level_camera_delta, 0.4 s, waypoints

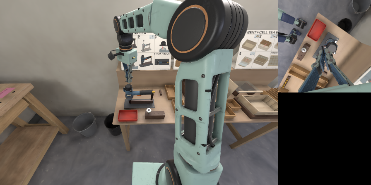R -62 368 495, 1 100 -1, -75 1 66, 3. Base. Camera 1472, 0 70 72, 100 0 0

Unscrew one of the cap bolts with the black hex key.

R504501499499389501497 B500500500
